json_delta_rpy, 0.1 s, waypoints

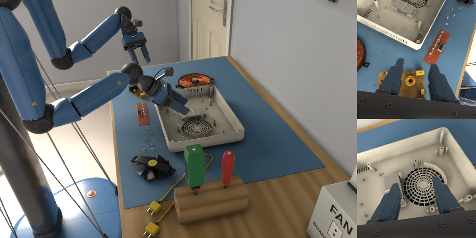R 541 -142 103, 76 -13 -63, -16 -99 1, 57. L 437 172 159, 21 -66 -72, -95 -30 -1, 45. Base. Camera 322 -1040 690, 18 80 -57, 97 -24 -3

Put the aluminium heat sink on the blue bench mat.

{"right": {"position": {"x": 42.1, "y": 50.0, "z": -8.9}, "rotation": {"roll": 0.6, "pitch": 0.3, "yaw": 4.0}}, "left": {"position": {"x": 0.0, "y": 0.1, "z": -0.1}, "rotation": {"roll": -0.1, "pitch": 0.2, "yaw": -0.5}}}
